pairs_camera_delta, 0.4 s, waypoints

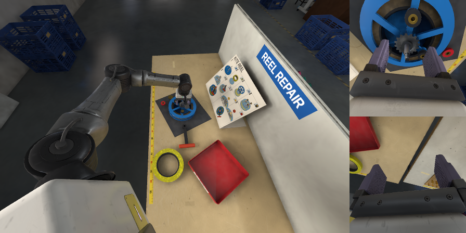R 398 353 237, 0 49 87, 61 69 -39, 94. L 55 -98 785, 0 49 87, -100 -3 2, 66. Head 52 60. Camera 742, 0 -49 -87

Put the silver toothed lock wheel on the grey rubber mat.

R: position x=+0 y=+0 z=+0 | L: position x=+1 y=+20 z=+34 rotation rx=-0.1 ry=-0.2 rz=+0.6 | head pan=-0.2 tilt=+0.0
